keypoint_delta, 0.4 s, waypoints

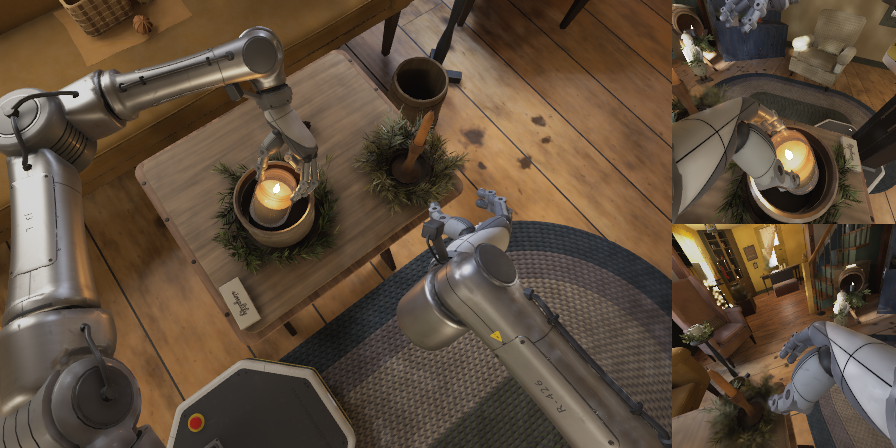R 209 577 223, -11 64 76, 99 0 14, 62, tips 12 12 134, 25 89 135, 7 90 135, -11 44 71. L -97 679 297, -36 76 -54, -90 -14 41, 59, tips 12 -10 134, 25 -86 137, 7 -85 134, -11 -47 61. Camera 1498, 2 95 31, 100 -2 0

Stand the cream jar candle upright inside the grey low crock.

R500500500504500500495500499t500500500i500499500m500500500r500500499 L484496484535527515509516530t496465494i499505499m500525491r500500500
